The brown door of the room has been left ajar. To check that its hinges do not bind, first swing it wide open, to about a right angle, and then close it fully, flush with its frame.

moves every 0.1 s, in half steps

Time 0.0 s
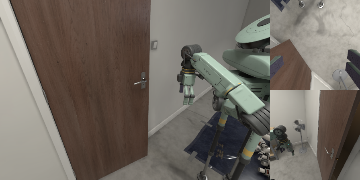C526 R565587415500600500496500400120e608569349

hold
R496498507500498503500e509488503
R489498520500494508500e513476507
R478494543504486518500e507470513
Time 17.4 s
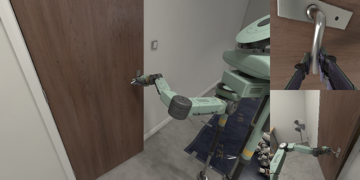C526 R496604519428530562534594494016e552587393

R485534544518494473500
R486534545518494473500
R486532548518494476500
R486526545514494480500
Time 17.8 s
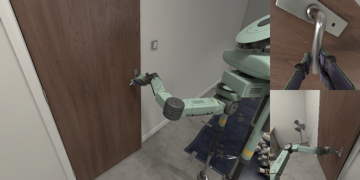C526 R492610529432536564555583512016e547595401

R485520541508496489500e486516543
R485514536504496496500e489508540
R485512533500496500500e492502534
R488510527499496501500
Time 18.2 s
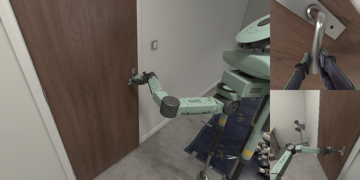C526 R488611536431537563559578519016e545597410

R490510524
R493510518497500503500
R497510514497500503500
R500510508
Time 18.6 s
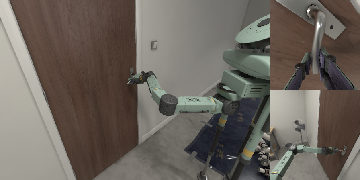C526 R485611540430537561559578520016e544597414

hold
R504510504
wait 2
R501510507
R499510513497500503500
R497510514
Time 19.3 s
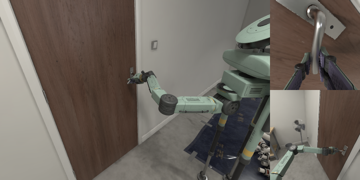C526 R485611541429537560558578521016e544597415

R497510514499500501500
R497510514
R496510516497500503500
R499502501500500500500
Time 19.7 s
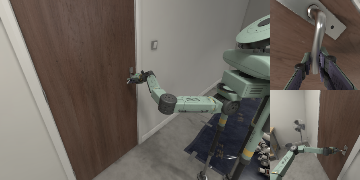C526 R484611542428537559558578522016e543597417

hold
hold
hold
hold
hold
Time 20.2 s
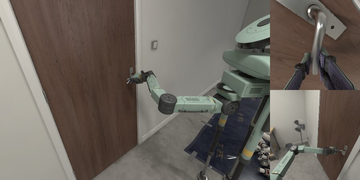C526 R484611542428537559558578522016e543597417

R496494496489502511500
R493484493476502521500
R491480492471500527500
R493480490471500527500
